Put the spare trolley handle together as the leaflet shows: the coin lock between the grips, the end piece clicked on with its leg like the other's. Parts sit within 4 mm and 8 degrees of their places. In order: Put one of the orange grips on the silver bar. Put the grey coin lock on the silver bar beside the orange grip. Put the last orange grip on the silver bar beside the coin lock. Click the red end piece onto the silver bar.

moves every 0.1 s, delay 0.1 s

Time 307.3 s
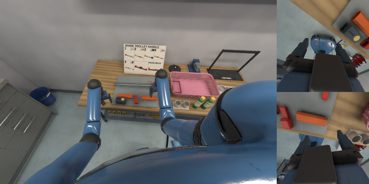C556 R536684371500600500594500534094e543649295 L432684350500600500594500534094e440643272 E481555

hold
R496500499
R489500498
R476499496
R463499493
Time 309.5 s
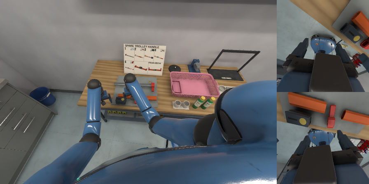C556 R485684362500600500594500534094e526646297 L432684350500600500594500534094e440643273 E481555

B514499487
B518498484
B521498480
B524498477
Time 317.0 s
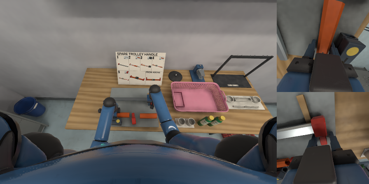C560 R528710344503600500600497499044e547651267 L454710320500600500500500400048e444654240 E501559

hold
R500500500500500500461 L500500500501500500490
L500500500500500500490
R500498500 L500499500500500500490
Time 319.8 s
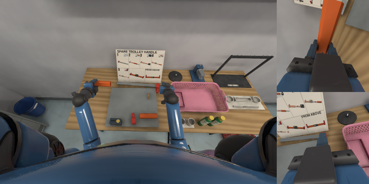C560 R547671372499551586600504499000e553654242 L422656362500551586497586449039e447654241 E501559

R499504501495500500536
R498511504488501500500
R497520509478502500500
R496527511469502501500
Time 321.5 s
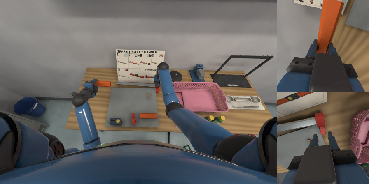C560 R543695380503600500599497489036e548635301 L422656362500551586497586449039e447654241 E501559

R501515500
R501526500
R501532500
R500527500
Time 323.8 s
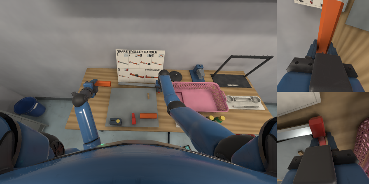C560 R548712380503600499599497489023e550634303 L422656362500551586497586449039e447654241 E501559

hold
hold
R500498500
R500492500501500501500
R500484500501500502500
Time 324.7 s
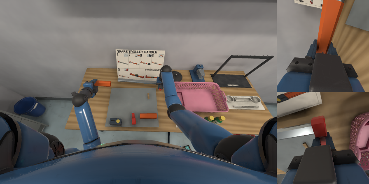C560 R547698380500600504599501490022e551637299 L422656362500551586497586449039e447654241 E501559

R501465498523499502500 L499498499
R501465497530498501500 L498498499502500500500
R501466496538498500500 L497498500
R502468492542498498500 L496499500502500499500
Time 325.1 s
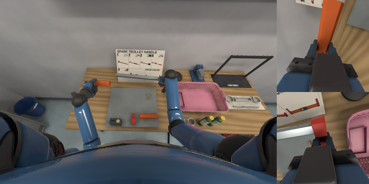C560 R548681379497587550600506494022e552650272 L421655363500549587497587451039e447654241 E501559

R502469488542498497500 L495498500502499499500
R501475487535498498500 L499500512502499500500
R501483488526499499500 L504502530
R501491493515500500500 L505503535
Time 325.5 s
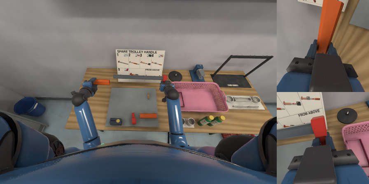C560 R548671375499554584600504499022e553654250 L420655367499547588497588453039e447654243 E501559

L505503528
L503502517
L502500508
R499498498501500503500
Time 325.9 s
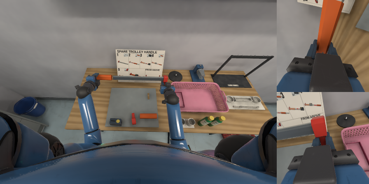C560 R549670373499547588600502500022e553654241 L422657377499547588497588453039e443654252 E501559

hold
hold
hold
hold
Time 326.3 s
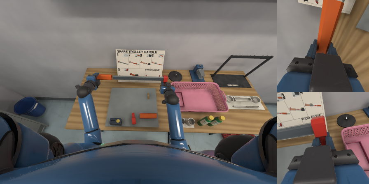C560 R549670373499547588600503500022e553654242 L422656378499547588497588453039e443654253 E501559

L501500500
L503500500501501499500
L505500499
L505500499
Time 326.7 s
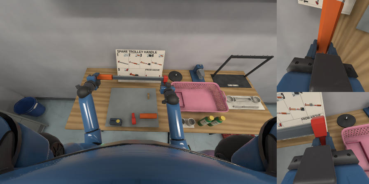C560 R549670373499547588600503500022e553654242 L423657378501547588498588453039e444654252 E501559

L505499500
L505499500
L505500499
L504500499
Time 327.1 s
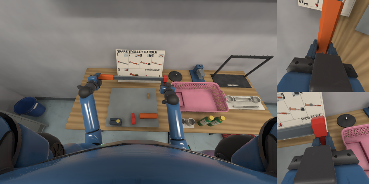C560 R549670373499547588600503500022e553654242 L425657378500547588498588453039e444654252 E501559

L503499499
hold
hold
hold
hold
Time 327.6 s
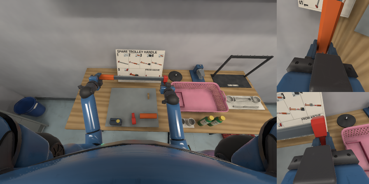C560 R549670373499547588600503500022e553654242 L426657378501546589498589454039e444654252 E501559

L507499500
L515500500
L523500499
L531500498
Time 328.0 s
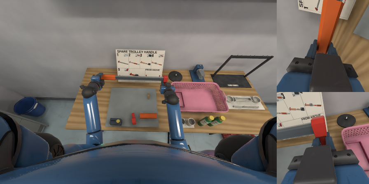C560 R549670373499547588600503499022e553654242 L432657378500547589498588453039e445654250 E501559

L542500498
L550501499
L554501499
L555501499500500499500
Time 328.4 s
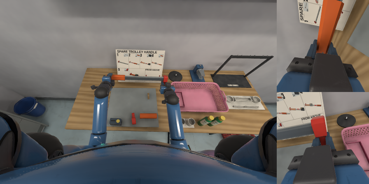C560 R549670373499547588600503499022e553654242 L450658378500546589498589454039e445654249 E501559

L555501499
L556501499
L556501499
L555500499
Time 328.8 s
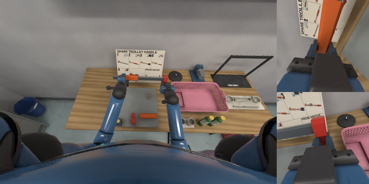C560 R549670373499547588600503499022e553654242 L474658377500546589498589454039e447654252 E501559

L555501498499500500500
R500499499501499502500 L555501498
L554501499
L551501499
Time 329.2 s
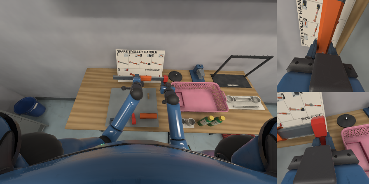C560 R549670373499547588600504500022e553654242 L501659377500547588498588453039e456652262 E501559

L543500499
L534500499
L522500500
L513499500
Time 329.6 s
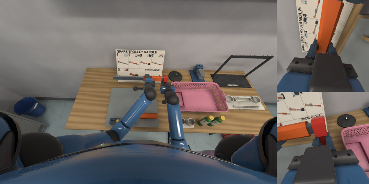C560 R549670373499547588600504500022e553654242 L517659377500547588498588453039e464649267 E501559

L506499500
hold
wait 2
L499499499500499500529
hold
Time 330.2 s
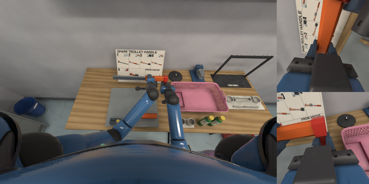C560 R549670373499547588600504500022e553654242 L519659377500547588498588453039e465649268 E501559

L500499500
R499498499500500502500
hold
hold
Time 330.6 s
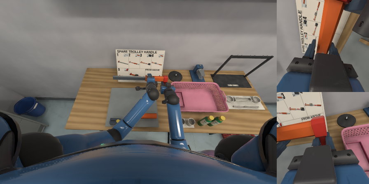C560 R549670373498547588600504500022e553654242 L518659377499547588498588453061e465649268 E501559

hold
hold
L500498495
L500494488
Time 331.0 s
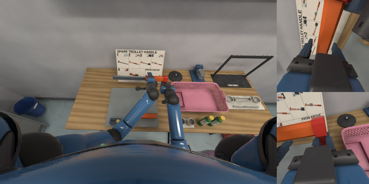C560 R549670373498547588600504500022e553654242 L518659376499547588498588453068e465649268 E501559

L498488475
L496482461499500500500
L487490454494500500500
L471508455486500500500
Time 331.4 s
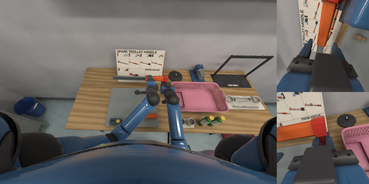C560 R548670373498547588600504500022e553654242 L516654361499551586498586449068e460651260 E501559

L459522457481501501500
R499499500 L454528460478501501500
L453530460477500501500
L453530460477500501500
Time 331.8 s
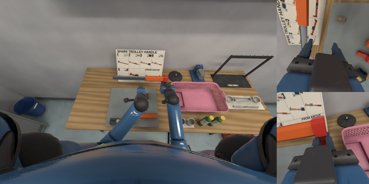C560 R549670373498547588600504500022e553654242 L497665343500575567497567425068e448654250 E501559

L454529459477500501500
L454528458477500501500
L453528457477500500500
L453528457477500500500
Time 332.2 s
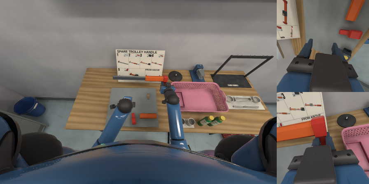C560 R549670373498547588600504500022e553654242 L477677325500593538496538407068e440653238 E501559

L454527459477500501500
L457525461478500501500
L464521467482500500500
L474515476487500500500
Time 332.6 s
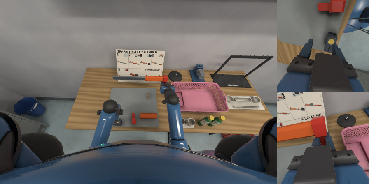C560 R549670373498547588600504500022e553654242 L461687310500599511496511401068e440652231 E501559

L484509485492500501500
L491505492496500501500
L496502496498500501500
hold
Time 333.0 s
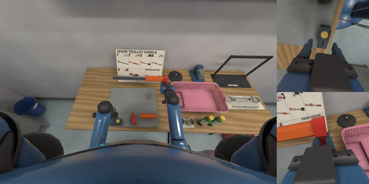C560 R549670373498547588600504500022e553654242 L454691304500600500495500400068e442652228 E501559

hold
L500508500
L499517500
L499528499
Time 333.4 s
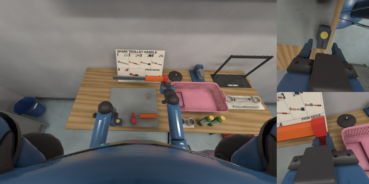C560 R549670373498547588600504500022e553654242 L454695304499600500495500400068e442652227 E501559

L500536499
L500532500
L500522500
L500512499
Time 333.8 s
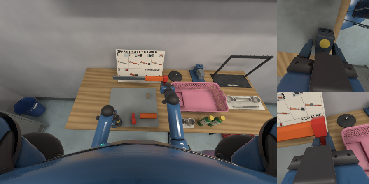C560 R549670373498547588600504500022e553654242 L454708304499600499496499400068e442651226 E501559

L500506499
hold
hold
hold
hold
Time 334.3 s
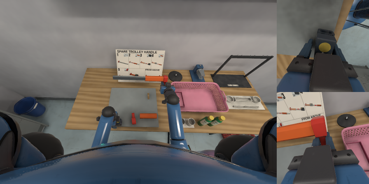C560 R549670373498547588600504500022e553654242 L454710304499600500495500400068e442651225 E501559

L500500500500500500460
L500500500500500500460
L500500500500500500460
hold
L500499499500500500460
L500499499500500500490
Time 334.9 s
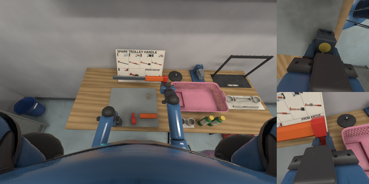C560 R549670373498547588600504500022e553654242 L454710304499600500496500400046e442651225 E501559

L500498500500500500490
L500491500500500500490
L500481500
L500466500501500500500
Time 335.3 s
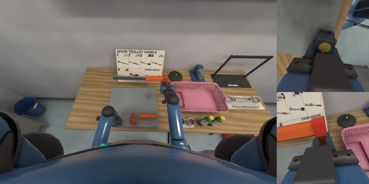C560 R549670373498547588600504500022e553654242 L454706304499600500495500400046e442651225 E501559

L499454503503500500500
L495449514510500500500
L490450528520499500500
L487452540528499500500
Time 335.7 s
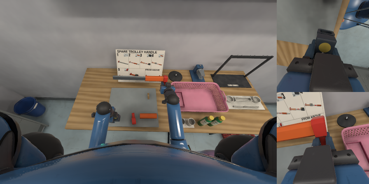C560 R549670373498547588600504500022e553654242 L452685311499599516496516401046e442651226 E501559

L484455547533500500500
L482458552535500500500
L481461555534499500500
L480467556530499500500
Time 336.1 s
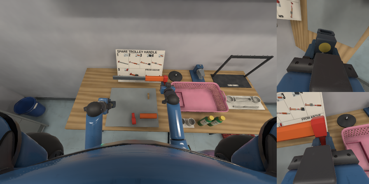C560 R549670373498547588600504500022e553654242 L444666333499579561497561421046e445651224 E501559

L479474558527499500500
L480481558524499500500
L483485556520500500500
L491491553514500500500
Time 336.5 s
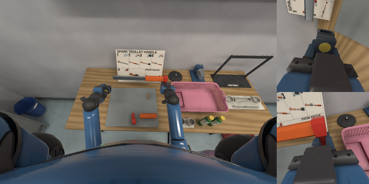C560 R549670373498547588600504500022e553654242 L436657358499553585497585447046e447653234 E501559

L498496549508500500500
L503500538
L505501525501500499500
L504501513
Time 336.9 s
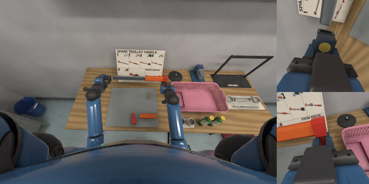C560 R549670373498547588600504500022e553654242 L436657375499547588497588453046e445654247 E501559

L502500505
hold
hold
hold
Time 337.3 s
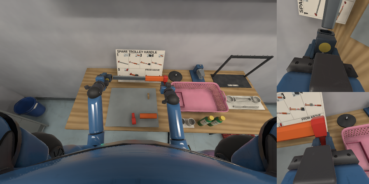C560 R549670373498547588600504500022e553654242 L436657377499547588498588453046e445654249 E501559

hold
L501500500
L503500500
L505499499
L505499499500500501500
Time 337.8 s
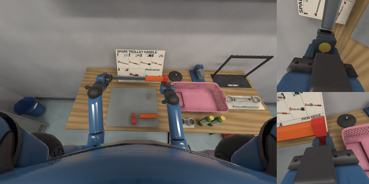C560 R549670373498547588600504500022e553654242 L437657377499547588498588453046e445654249 E501559

L505499499
L505499499
L506499499
L505499499
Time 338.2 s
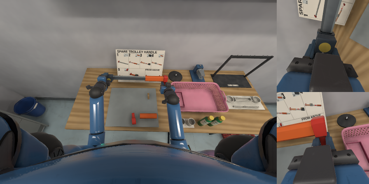C560 R549670373498547588600504500022e553654242 L439657377499547588497588453046e445654249 E501559

L504499499
hold
hold
hold
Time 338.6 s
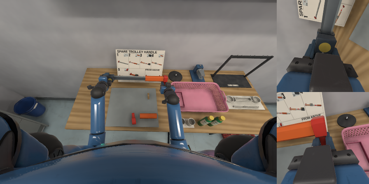C560 R549670373498547588600504500022e553654242 L441657377499547588497588453046e445654249 E501559

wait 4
L505499499
L513499498
L524500498
L535500499
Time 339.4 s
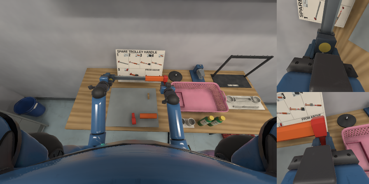C560 R549670373498547588600504500022e553654242 L445657377499547588497588453046e445654249 E501559

L546501499
L553501499500500499500
L556501499
L557501499
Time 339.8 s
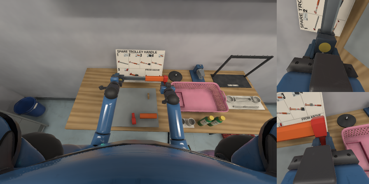C560 R549670373498547588600504500022e553654242 L462658377498547588497588453046e446654250 E501559

L556501499
L554501498
L546501498
L536501499
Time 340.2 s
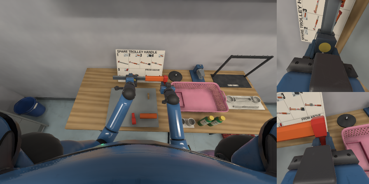C560 R549670373498547588600504500022e553654242 L487659377498547588498588453046e451653257 E501559

L524500499
L515499499
L507499499
hold
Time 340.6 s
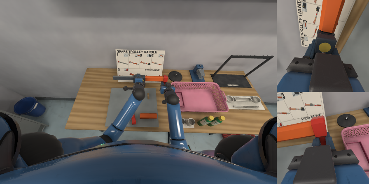C560 R549670373498547588600504500022e553654242 L499659377499547588498588453046e455652262 E501559

hold
L500500499500500500521
hold
L500499499
hold
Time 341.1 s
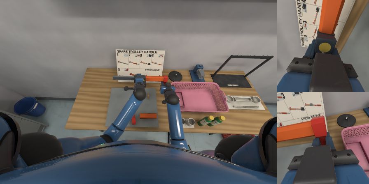C560 R549670373498547588600504500022e553654242 L499659377498547588498588453046e456652261 E501559

hold
hold
hold
hold
L500498495
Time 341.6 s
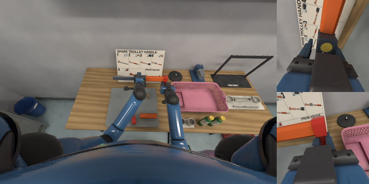C560 R549670373499547588600503500022e553654242 L499659377499547588498588453067e456652261 E501559

L500494488
L500487476
L500480463
L503486453495500500500
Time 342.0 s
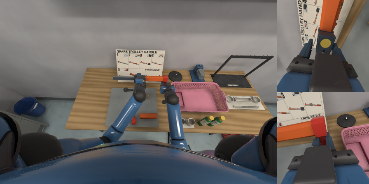C560 R549670373499547588600503500022e553654242 L499655369499547588498588453067e453653256 E501559

L508503449486500499500
L513524450477499499500
L516542453469499499500
L519551454464499499500
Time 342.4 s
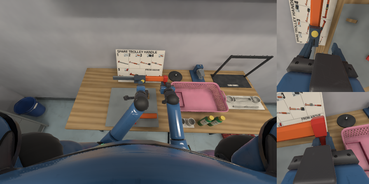C560 R549670373499547588600503500022e553654242 L504660348499567574499574433067e453653254 E501559

L519553454463499499500
L519550454464499499500
L517546455465500500500
L514537461470500500500
